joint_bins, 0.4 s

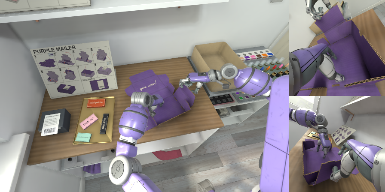R joints 106 55 -70 93 113 -46 -24, 590 -131 924, 5 41 -91, 61 71 35, 30, tips 16 16 107, 16 78 108, 6 44 74, -10 40 66. L joints 96 25 -56 76 80 -71 -33, 604 36 817, 1 0 -100, -31 95 0, 42, tips 15 -7 125, 15 -85 125, 6 -44 72, -10 -40 64. Torso joints 319. Base. Camera 253 271 1548, 52 -24 -82, -41 -91 0

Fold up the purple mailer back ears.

132 131 124 125 128 123 123 78 128 128 128 128 128 128 128 128 128 128 128 128 128 128 128 128 128 128 128 127 128 129 128 128 128 128 128 128 128 128 128 128 129 128 128 128
